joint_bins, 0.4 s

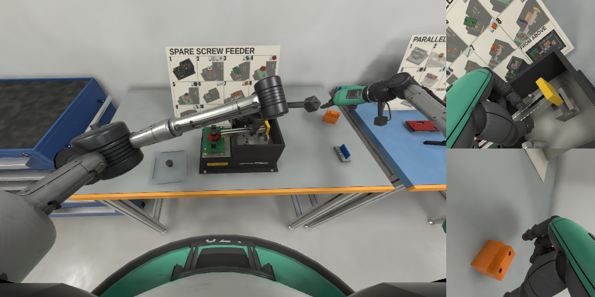R joints 55 54 -49 52 97 -51 -99, 624 -478 970, 47 -32 -82, 40 91 -12, 63, tips 15 -7 124, 15 100 126, 6 43 74, -10 40 66, -21 39 59. L joints 62 6 -73 99 23 -103 76, 444 -89 1034, 0 5 -100, -100 -5 -1, 3, tips 17 -34 124, 16 -60 125, 7 -45 63, -10 -43 56, -22 -42 50. Torso joints 365. Base. Head 0 52. Camera 86 0 1414, 60 0 -80, 0 -100 0

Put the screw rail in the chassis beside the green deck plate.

128 128 128 128 128 128 128 169 128 128 128 128 128 128 128 128 128 128 128 128 128 128 128 125 128 126 126 125 131 129 0 128 128 128 128 128 128 128 128 128 128 128 128 128 128 128 128 128 128 128 128 128
